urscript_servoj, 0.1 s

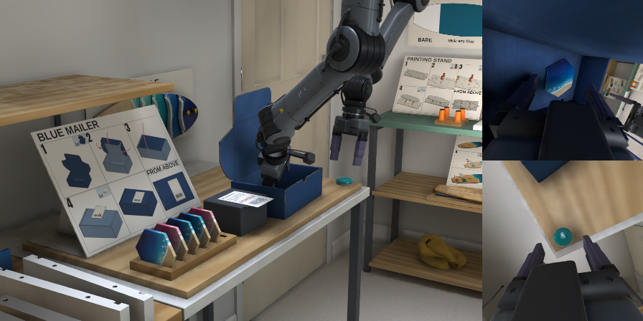R joints -25 46 -48 99 -7 -35 13, 116 -234 94, 12 17 -98, 82 -58 0, 78. L joints -2 12 -37 64 -36 -17 52, 276 -11 77, 9 -64 -76, -21 -76 62, 94. Torso joints 756. Base. Camera -61 1681 589, 24 -94 -25, -97 -25 -1
servoj([-0.4311, 0.8107, -0.8363, 1.7211, -0.1287, -0.6194, 0.2295]) # right
rq_move(44) # right
servoj([-0.0325, 0.2069, -0.6462, 1.1169, -0.6226, -0.3041, 0.9140]) # left
rq_move(1) # left
set_torso([0.756])
set_base([0.000, 0.000, 0.0000])

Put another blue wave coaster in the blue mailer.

servoj([-0.0424, 0.2191, -0.6397, 1.1510, -0.6318, -0.3188, 0.9271]) # left
